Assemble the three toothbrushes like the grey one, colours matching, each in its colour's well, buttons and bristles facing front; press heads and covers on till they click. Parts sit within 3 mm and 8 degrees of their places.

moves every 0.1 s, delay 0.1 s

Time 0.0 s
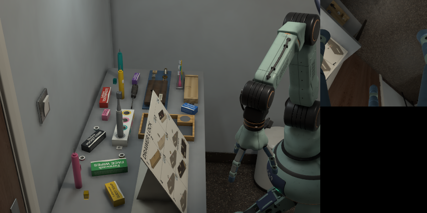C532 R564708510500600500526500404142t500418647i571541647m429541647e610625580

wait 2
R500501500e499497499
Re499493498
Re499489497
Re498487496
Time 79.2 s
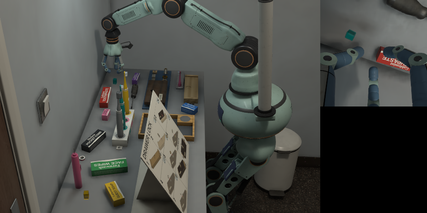C532 R436745744500600499483500402037t500473647i523513646m477513647e510653710

R493516527
R496509514
hold
hold
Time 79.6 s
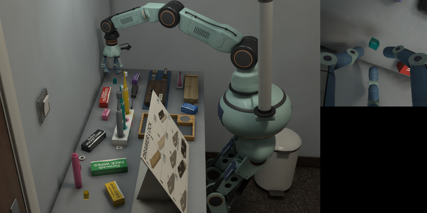C532 R434750751500600500483500401037t500473647i523513646m477513647e509662714

hold
R501511499500499500500t500501500i500499500m501500500
R502522498t500505498i495497498m506497498
R501526499500499500500t500501500i499500500m501500500
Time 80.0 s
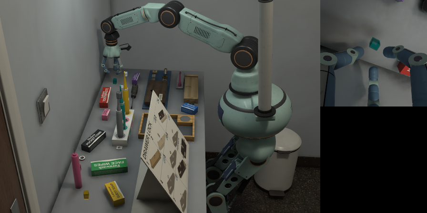C532 R435753751500600500484500401036t500474647i523513646m477513647e508663715

R500524500t500505498i494497498m506497498
R500520500t500499501i501501501m499501501
R500513499i501500501
R500507499m498501501
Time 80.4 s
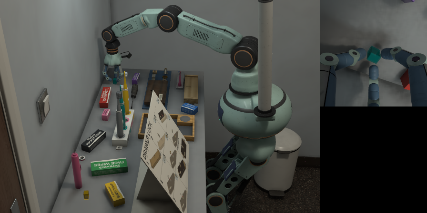C532 R435763751500600500485500401031t500476646i520512646m480512646e507668715

hold
hold
Rt500505500i496498500m504497500
hold
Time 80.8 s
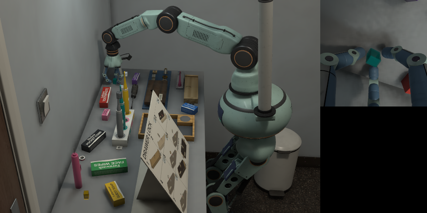C532 R435763750500600500485500401028t500478647i519511647m481511647e507668715

Rt500506500i496498500m504498500
Rt500505500i496497500m504498500
Rt500505500i496497500m504498500
Rt500505500i496497500m504497500
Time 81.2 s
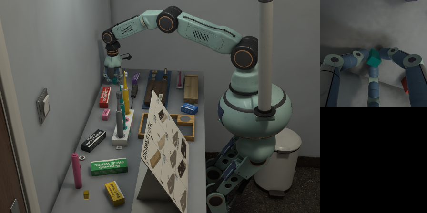C532 R435763750500600500485500401019t500483647i516509647m484509647e507668715

Rt500504498i495497498m505497498
Rt500511494i485492491m515492491
Rt500518489i476487483m523487484
Rt500520488i474486481m525486482
